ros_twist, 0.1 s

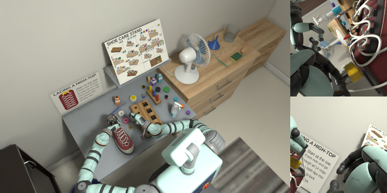R 558 -16 202, 74 31 -60, 64 -4 76, 6, tips 15 26 90, 15 53 92, 5 37 62. L 617 82 206, 88 -37 -29, 40 92 3, 0, tips 15 -31 91, 16 -44 92, 5 -37 56. Base. Camera -18 365 1505, 42 -36 -83, -62 -78 3

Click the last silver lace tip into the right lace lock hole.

right_twist: {linear: {x: 0.000, y: 0.000, z: 0.000}, angular: {x: 0.00, y: 0.00, z: 0.00}}
right_gripper: {position: 0.006}
right_thumb: {thumb_x: 0.000, thumb_y: 0.000, thumb_z: 0.000}
right_index: {index_x: 0.000, index_y: 0.000, index_z: 0.000}
right_middle: {middle_x: 0.000, middle_y: 0.000, middle_z: 0.000}
left_twist: {linear: {x: 0.000, y: 0.000, z: 0.000}, angular: {x: 0.00, y: 0.00, z: 0.00}}
left_gripper: {position: 0.006}
left_thumb: {thumb_x: 0.000, thumb_y: 0.010, thumb_z: 0.004}
left_index: {index_x: 0.000, index_y: -0.014, index_z: -0.002}
left_middle: {middle_x: 0.000, middle_y: 0.000, middle_z: 0.000}
cmd_vel: {linear: {x: 0.000, y: 0.000}, angular: {z: 0.00}}
